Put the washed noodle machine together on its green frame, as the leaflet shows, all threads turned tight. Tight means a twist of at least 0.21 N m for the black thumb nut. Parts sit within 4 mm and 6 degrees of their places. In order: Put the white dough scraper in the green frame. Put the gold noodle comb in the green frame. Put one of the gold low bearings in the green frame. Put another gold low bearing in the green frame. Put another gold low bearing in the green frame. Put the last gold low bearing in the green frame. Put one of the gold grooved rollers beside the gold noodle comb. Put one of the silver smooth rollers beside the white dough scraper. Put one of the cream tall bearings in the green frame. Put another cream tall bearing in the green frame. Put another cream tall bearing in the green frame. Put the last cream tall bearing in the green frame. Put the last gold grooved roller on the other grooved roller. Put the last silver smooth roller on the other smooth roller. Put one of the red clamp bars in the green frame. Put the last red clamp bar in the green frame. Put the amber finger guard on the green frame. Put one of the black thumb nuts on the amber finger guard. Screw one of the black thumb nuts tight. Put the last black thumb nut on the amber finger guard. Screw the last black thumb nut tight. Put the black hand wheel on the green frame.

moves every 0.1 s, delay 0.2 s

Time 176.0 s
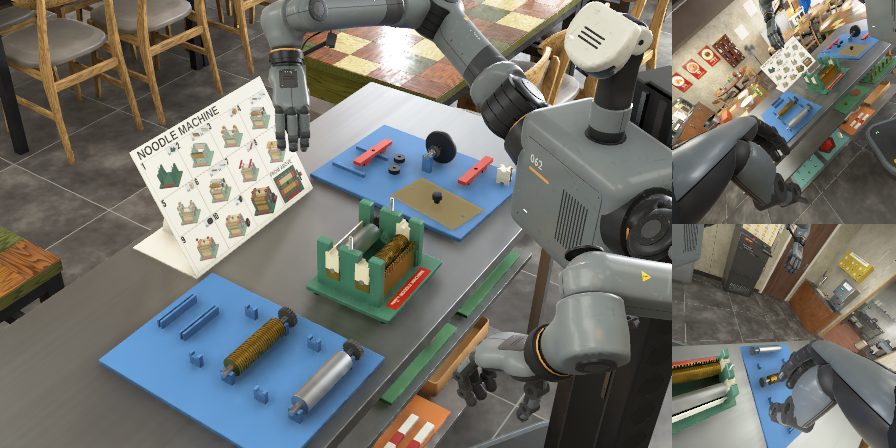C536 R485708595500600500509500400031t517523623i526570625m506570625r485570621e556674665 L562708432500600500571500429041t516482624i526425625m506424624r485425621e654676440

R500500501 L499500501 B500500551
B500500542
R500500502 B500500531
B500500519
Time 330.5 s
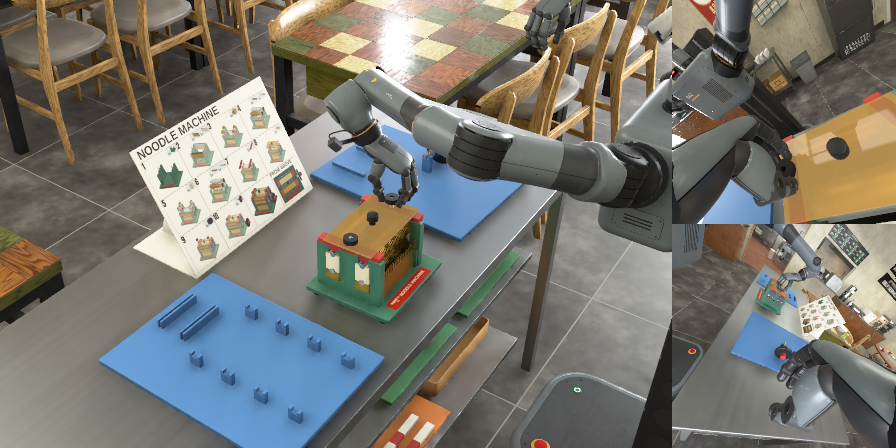C536 R638724746500600500417500444031t517523623i526570625m506570625r485570621e731689718 L533751612500600501405500532022t516474624i525435625m506436625r486441621e564690556

L500500500500466500500t500503500i500497500m500498500r500497500e506496484
L500500500500453499500t500505500i501494500m500493500r499493500
L500499500500447499500t501503500m500493500r499490500
L501500500500445499500r499491500
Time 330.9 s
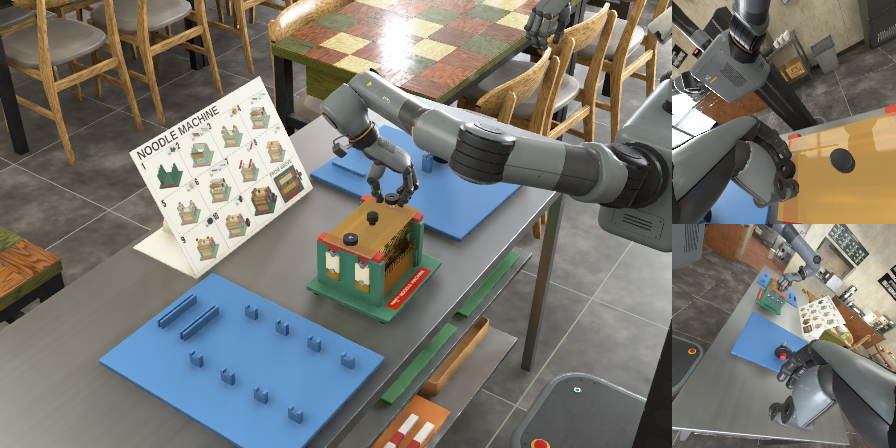C536 R638724746500600500417500444031t517523623i526570625m506570625r485570621e731690718 L533751612500600501400500503028t516477624i525432625m506433625r486437621e566689553

R501500500 L501500500500445499500m500498500e524498458
R501500500 L500499500500445499500t500499500
L501499500500446499500
L501500500500446500500
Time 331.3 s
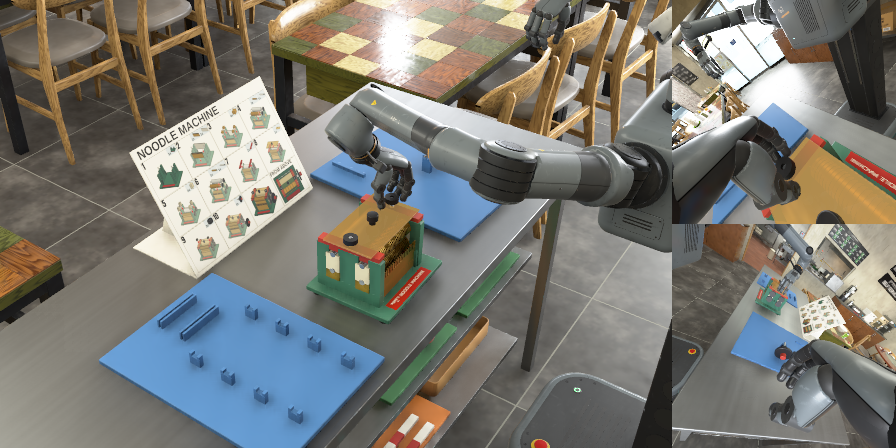C536 R638724745500600500417500444031t517523623i526570625m506570625r485570621e731690718 L533752612500600500430500429037t517480624i526427625m506426625r485427621e573689536

L501500499500450500500
L501499500500455500500
L501499501500457500500
L501500502500458500500
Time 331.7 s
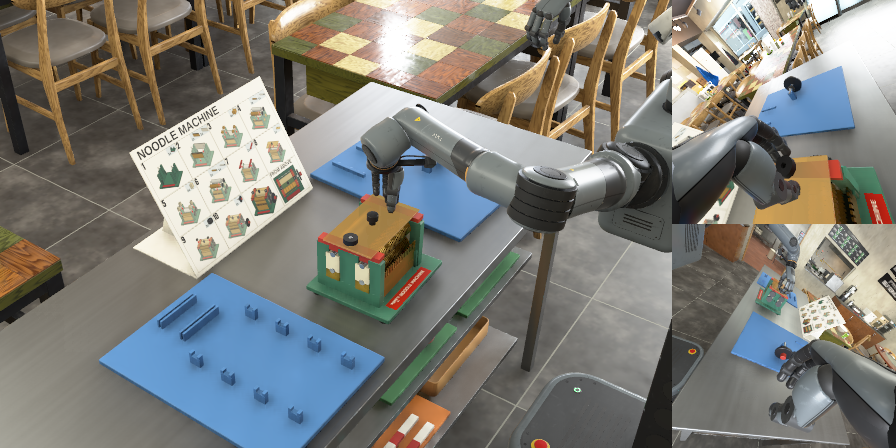C536 R638724745500600500417500444031t517523623i526570625m506570625r485570621e731690718 L533752612501600500502500400036t517479624i526427625m506426625r485426621e586692520

L501499502500458501500
L501499501500457501500
L501500500500455500500
L500500501500453500500
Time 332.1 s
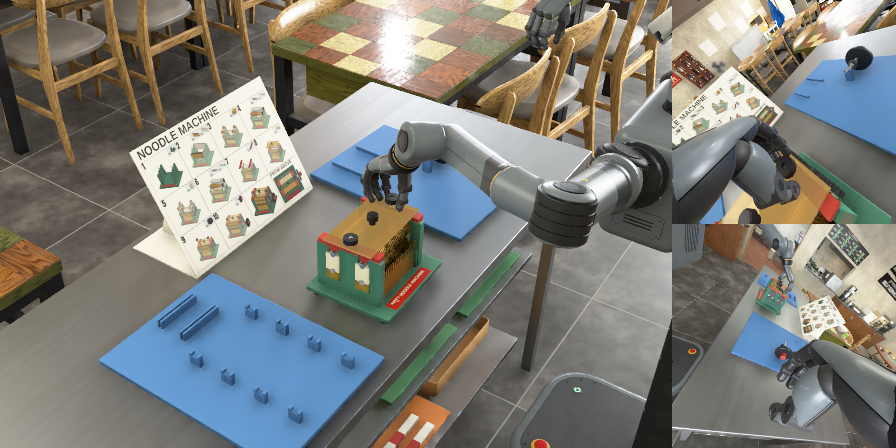C536 R638724746500600500417500444031t517523623i526570625m506570625r485570621e731690718 L533751612502600500562499422036t517479624i526427625m506426625r485426621e592694515

L500500501499449500500
L500500501498446500500e467490534
L499500501498446500500
L499499500498446500500
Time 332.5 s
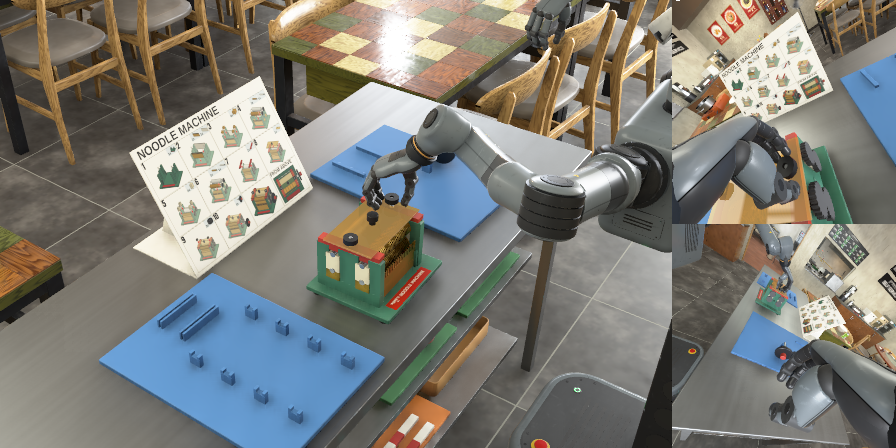C536 R638724745500600500417500444031t517523623i526570625m506570625r485570621e731690718 L533751612502600502599498483036t517479624i526427625m506426625r485426621e586693520

L500500500498445500500
L500500501498453500500t500495500i500505500m500506500r500506500e479490542
L501502501498468500500
L501502500498482500500t500495500i500505500m500506500r500506500
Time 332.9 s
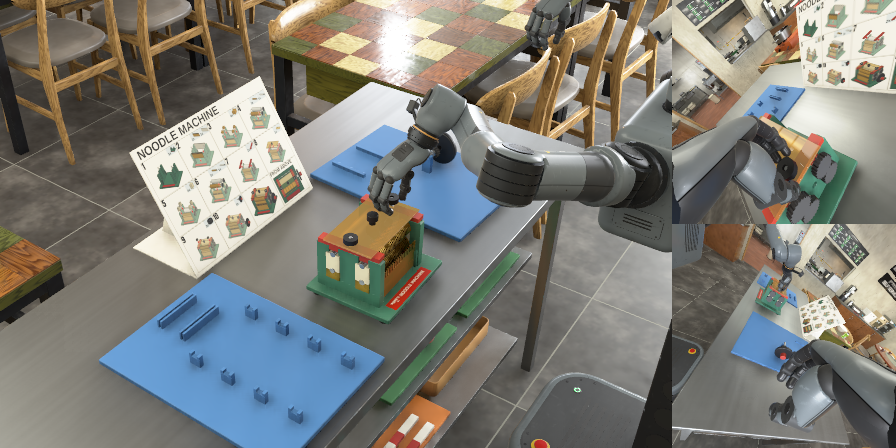C536 R638724746500600500417500444031t517523623i526570625m506570625r485570621e731690718 L532752612501600503579497561036t517479624i526427625m506427625r485426621e573688538

R500499499 L501501499499493499500t500499500i500501500m500501500r500506500
L500501499500505499500t501493498i500503499m500501499
L499501499500519500500t502482495i499509497m500504498
L500501499501533500500t503473491i499514496m500507497
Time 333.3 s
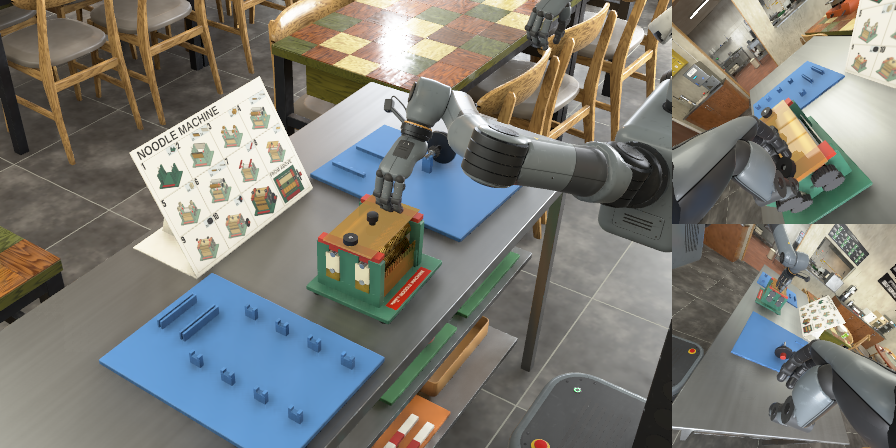C536 R638724746500600500417500444031t517523623i526570625m506570625r485570621e731690718 L533752612501600502555498583026t517476624i525432625m506433625r486434621e569686546

L500501499501545500500t502472490i499513496
L500501498501553501500t502472490i499515496m500507498r500502500
L500501498501555501500t502474491m500508498
L500501498501555501500t502475492i499514496m500507498
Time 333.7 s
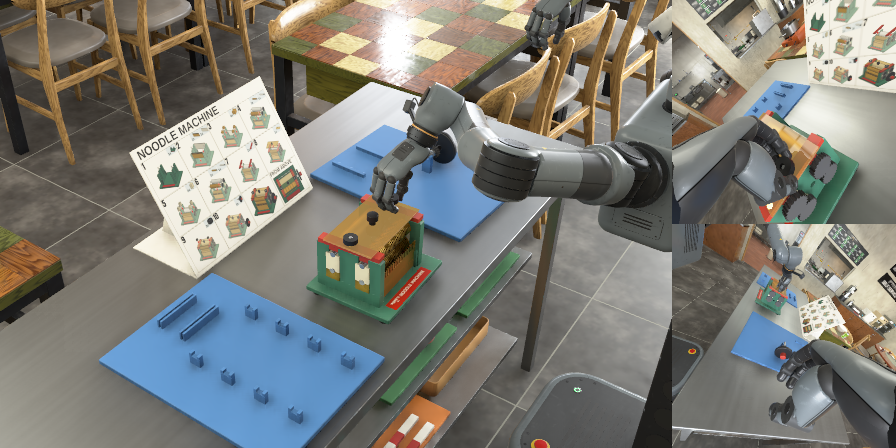C536 R639724746500600500417500444031t517523623i526570625m506570625r485570621e731690718 L533752613502600502586498550020t517472623i525435624m506434624r486437621e574689536

L500501499501555501500t502478493i499512497
L499501499501553501500t502482494i499510497m500506498
L499501499501549501500t501485496i499508498m500505499
L499501499501545501500t501488497i499507498m500504499
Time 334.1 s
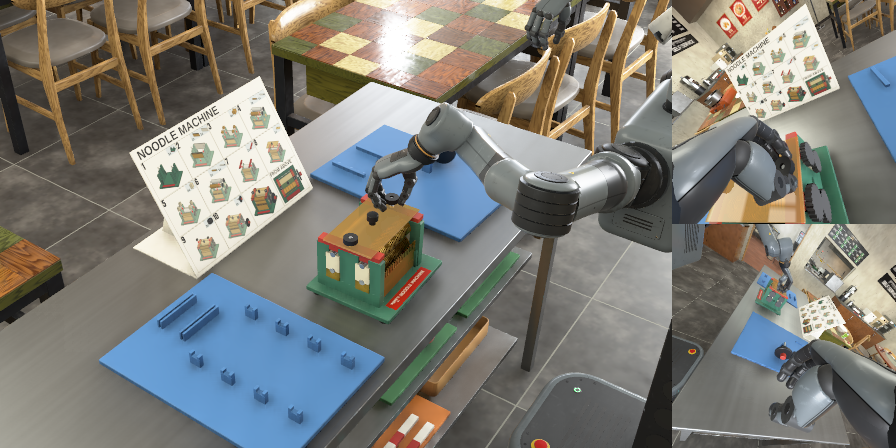C536 R638724746500600500417500444031t517523623i526570625m506570625r485570621e731690718 L533752613501600501596499470020t517471623i525435624m506434624r486438621e587693519

L499501499501543500500t501489497i500506498
R500500500 L499501499501543500500t501490497
R500500500 L499501500501543500500t500491498m500503499
L499501500501543501500t500488497i499509498m500504499
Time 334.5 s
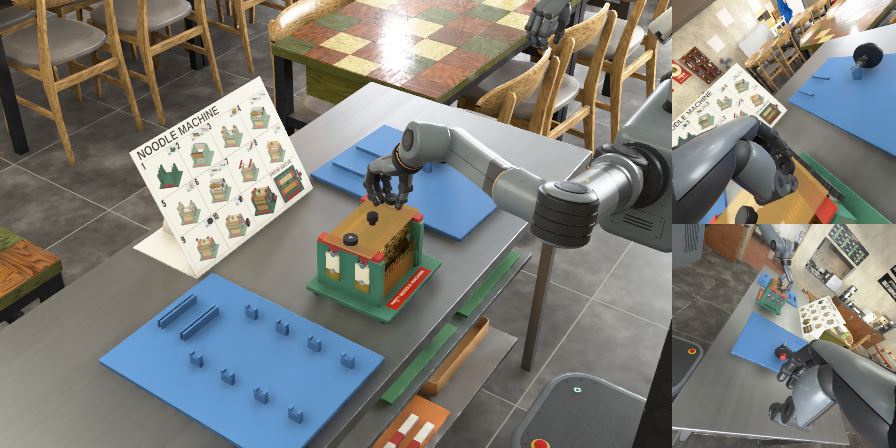C536 R638724746500600500417500444031t517523623i526570625m506570625r485570621e731690718 L533752612501600501554500416021t517472623i525434624m506434624r486438621e592694515

L499501500501544501500t500485496i499510497m500505498e478491522
R499500500 L499500500501548500500t500484495i499511497
L499500500501553500500t500486496m500506498r500501500
L499500500501555501500
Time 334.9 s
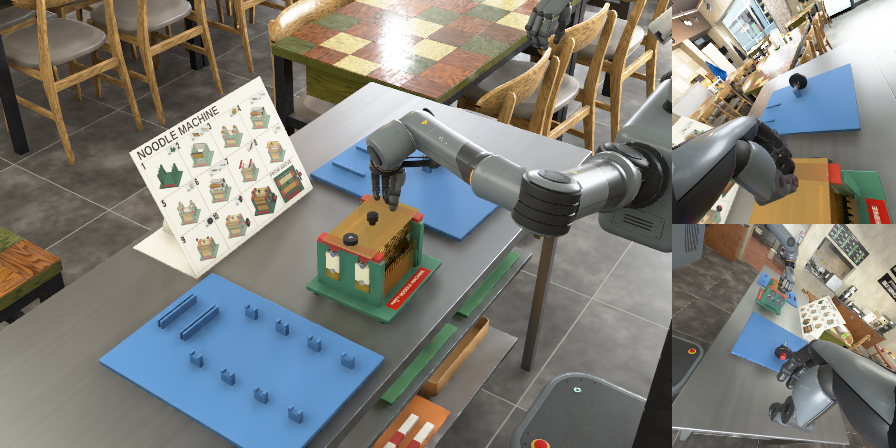C536 R639724745500600500417500444031t517523623i526570625m506570625r485570621e731690718 L533752612500600501492501400021t518471623i525434624m506434624r486438621e585691522

L500500500501555501500e472496544
L500500501501556501500
L500500501500555500500
L501500500500545500500
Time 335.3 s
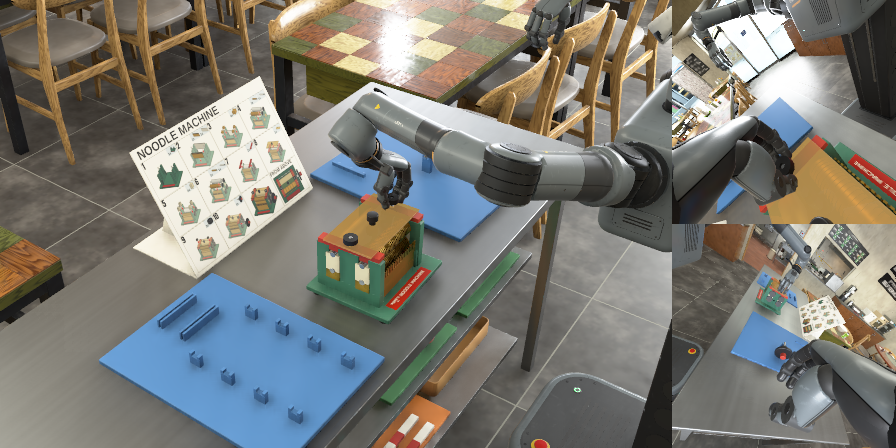C536 R638724746500600500417500444031t517523623i526570625m506570625r485570621e731690718 L533752612500600501422501437021t517471623i525434624m506433625r486439621e572689538

L501500500500534500500i499509498e492500523
L501500500500520500500t501487497
hold
hold
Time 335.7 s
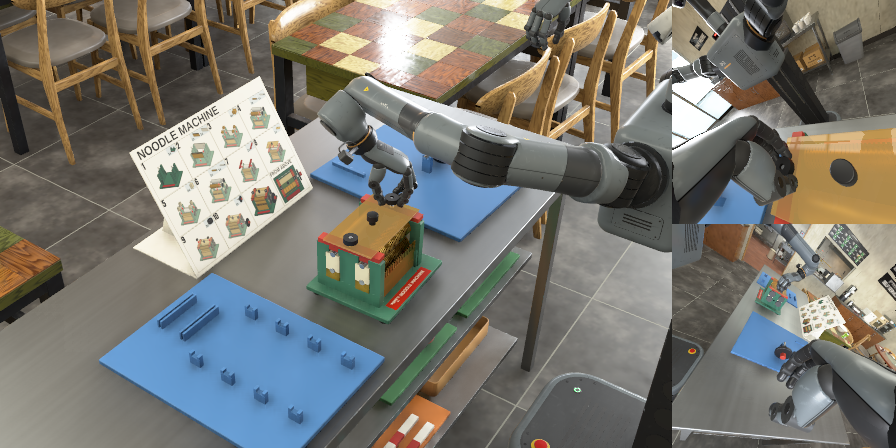C536 R638724746500600500417500444031t517523623i526570625m506570625r485570621e731690718 L533752612500600502400500500021t517472623i525435624m506434625r486439621e566689552

Lt501487497i499507498m500505498
Lt501488497
Lt500494499i500504499m500503499
L500498499t500499500i500501500m500501500
L500497499500493500500t500501500i500499500m500499500r500499500
L500497500500477500500t500501500i500498500m500498500r500498500
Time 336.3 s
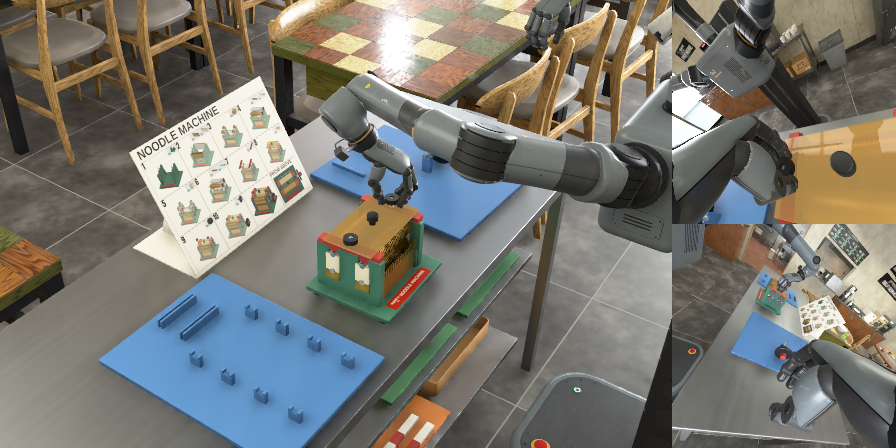C536 R638724746500600500417500444031t517523623i526570625m506570625r485570621e731690718 L533752612500600501400500506021t517472623i525435625m506434624r486439621e565689554

L500498500500462499500t500502500i500498500m500498500r500497500
L500499499500453499500t500503500i500498500m500498500r500496500e515497467
L500499499500448499500t500505500i501494500m500495500r499491500
L501499500500446499500r499490500
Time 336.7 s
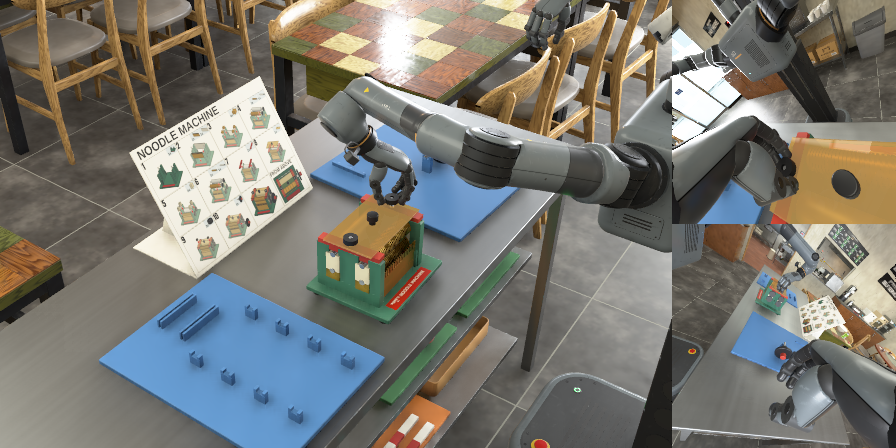C536 R638724746500600500417500444031t517523623i526570625m506570625r485570621e731690718 L533751612500600501404500474026t517474624i525432625m506432625r486438621e567689548

L501500500500445499500i500496500
L500500500500445500500i500499500
L501500500500448500500
L501500500500452500500
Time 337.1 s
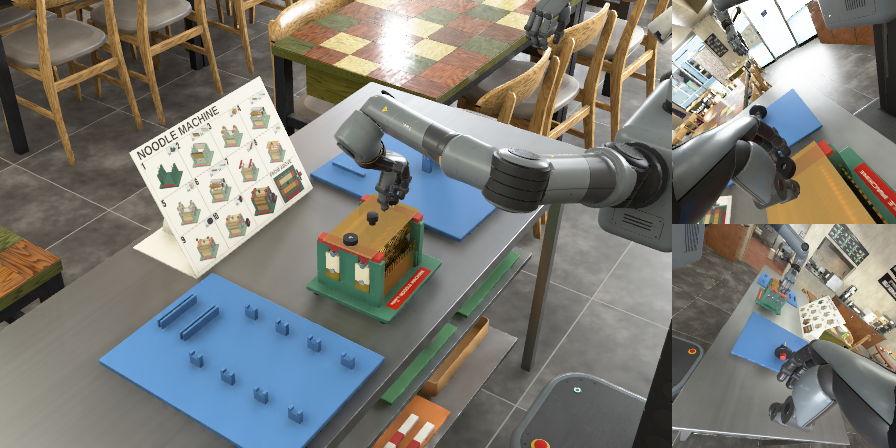C536 R638724746500600500417500444031t517523623i526570625m506570625r485570621e731689718 L533752612501600500453501412035t517479624i526427625m506427625r485428621e578690530

L501500500500455500500
L501500501500458500500
L501499501500459500500
L501499501500458500500
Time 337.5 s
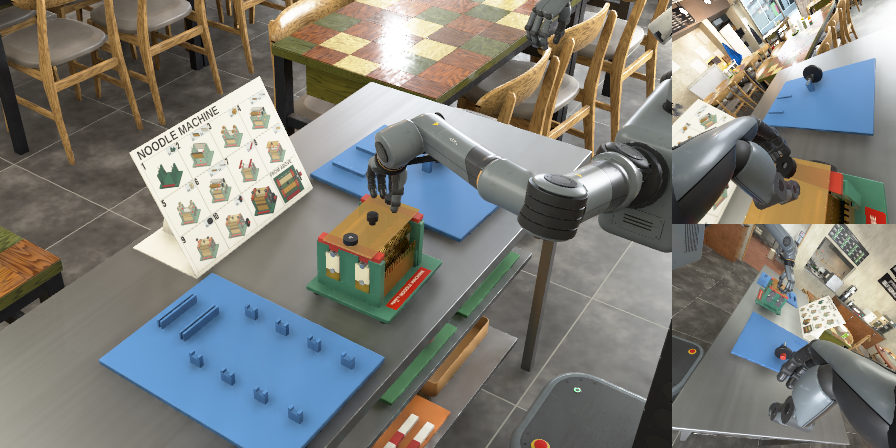C536 R638724745500600500417500444031t517523623i526570625m506570625r485570621e731689718 L533752612502600500526500403036t517479624i526427625m506427625r485426621e589693517

L500500501499456500500
L500500501499455501500
L500500501499452501500
L500500501499448500500e472492526
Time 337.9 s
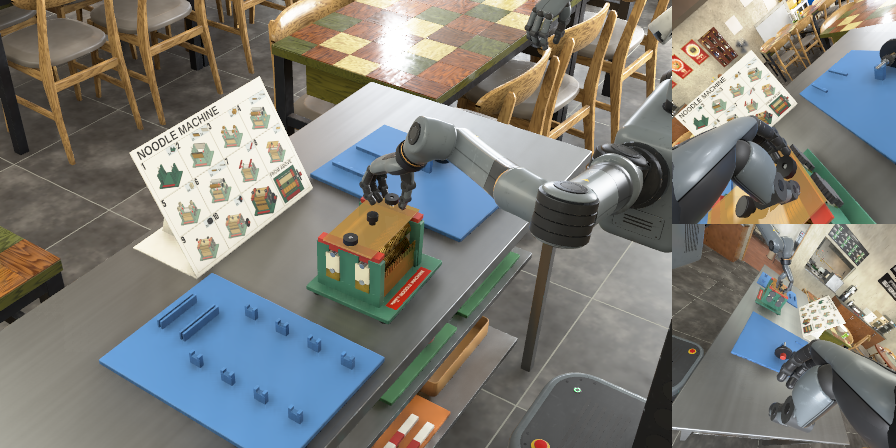C536 R638724745500600500417500444031t517523623i526570625m506570625r485570621e731689718 L533751612503600501579499439036t517479624i526427625m506427625r485426621e592694515

L500500500498446500500
L499499500498445500500
L499500500498445499500
L500500500497447499500t500497500i500503500m500503500r500503500e475486548
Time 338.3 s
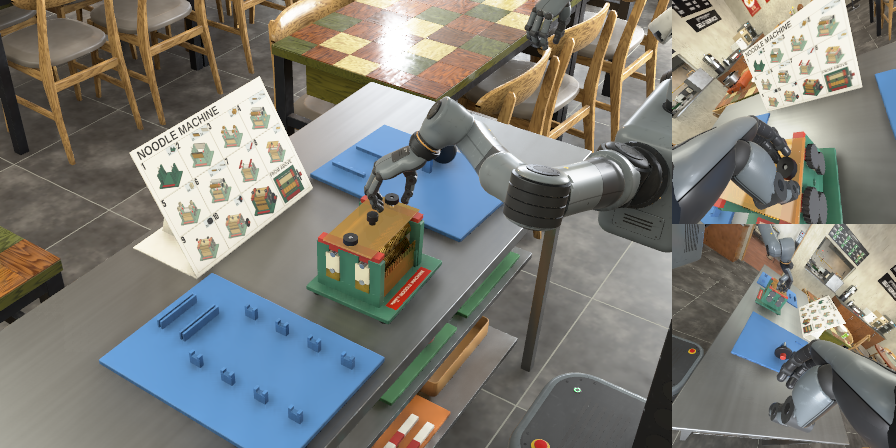C536 R638724745500600500417500444031t517523623i526570625m506570625r485570621e731689718 L533751612502600503599498512036t517479624i526427625m506427625r485426621e581691525

L500501500497459500500t500494500i499506500m500506500r500506500
L500502500498474500500
L501502500499487500500t500495500i499506500m500506500r501506500
L501502499499497500500t501495499i500503499m500501499r500506500
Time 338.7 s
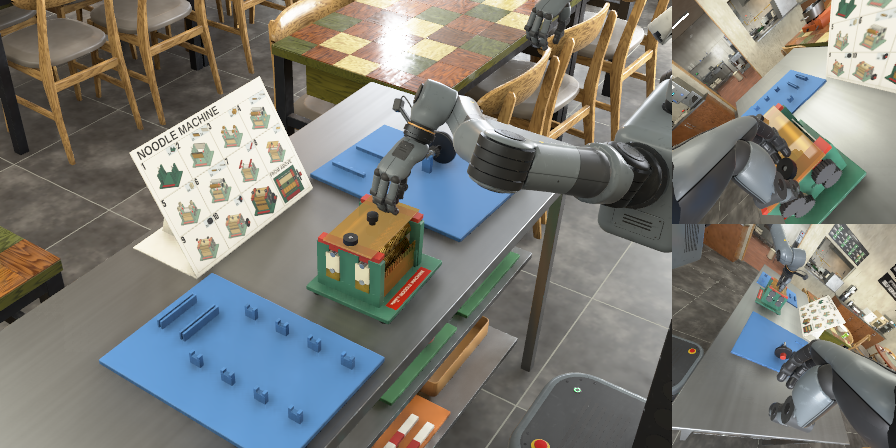C536 R638724746500600500417500444031t517523623i526570625m506570625r485570621e731690718 L532752612501600503565497576031t517477624i526429625m506430625r485429621e571686543

L500502499499511500500t502485496i499508498m500503498
L499502500500524499500t502481494i499509497m500503498
L500501499500538500500t502479494i499510497
L500501498501550500500t502480494i499511497m500504499
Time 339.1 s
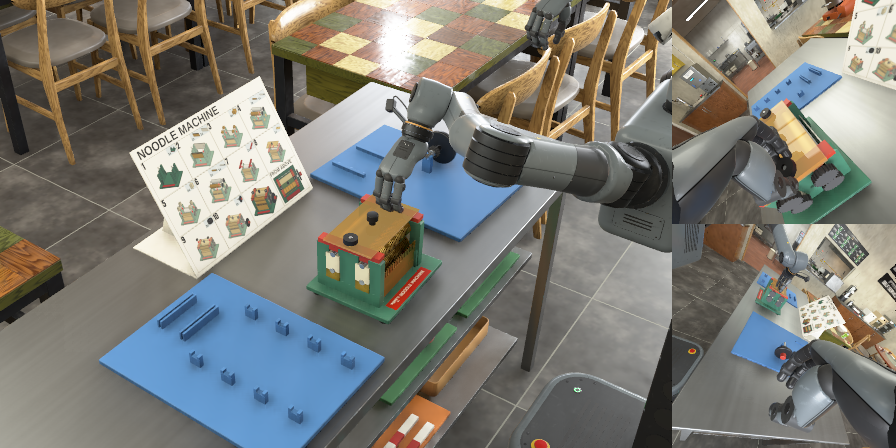C536 R638724746500600500417500444031t517523623i526570625m506570625r485570621e731690718 L533752613500600502561498579023t517474623i525434624m506434624r486436621e570686545

L499501498501555500500t502478493i499513496m500506498r500501500
L500501499501556501500t502479493r500502500
L500501499501556501500t502480494i499511497
L500501499501555501500t501482494
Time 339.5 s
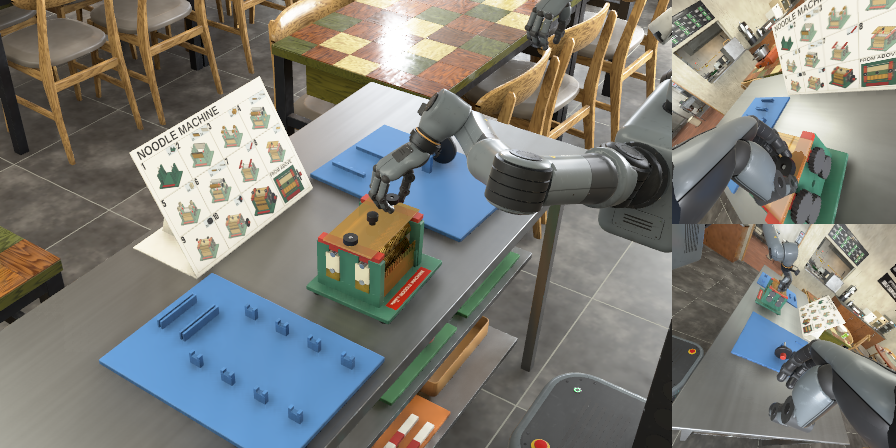C536 R639724746500600500417500444031t517523623i526570625m506570625r485570621e731690718 L533752613502600502597498524021t517472623i525434624m506435624r486437621e578690529

L500501499501551501500t501483495m500505499
L500501499501547501500t501484495i499510497
L499501499501545501500t501485496
L499501499501543501500t501486496
